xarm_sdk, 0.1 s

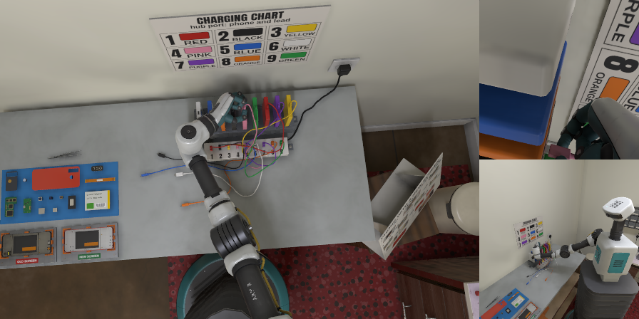R 543 -528 999, -53 -73 -44, 76 -64 15, 0, tips 16 37 104, 19 57 107, 6 45 62, -10 43 56, -22 42 51. Base. Camera 283 -297 2091, 14 -10 -99, -63 -78 -1
arm.set_servo_cartesian([542.9, -528.2, 999.0, 161.4, 62.2, 33.2])
arm.set_gripper_position(0)
arm.move_thumb(15.5, 37.0, 104.3)
arm.move_index(18.6, 57.0, 107.0)
arm.move_middle(6.3, 45.2, 62.3)
arm.move_ring(-9.9, 43.4, 55.7)
arm.move_little(-21.9, 41.6, 50.7)
base.move(0.0, 0.0, 0.0)

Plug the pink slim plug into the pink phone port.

arm.set_servo_cartesian([540.0, -527.5, 989.2, 162.6, 62.9, 34.9])
arm.set_gripper_position(5)
arm.move_thumb(21.4, 57.1, 93.1)
arm.move_index(23.9, 36.4, 92.7)
arm.move_middle(6.3, 44.4, 62.9)
arm.move_ring(-10.1, 42.8, 55.9)
arm.move_little(-21.5, 41.6, 50.7)
base.move(0.2, 0.2, 0.0)
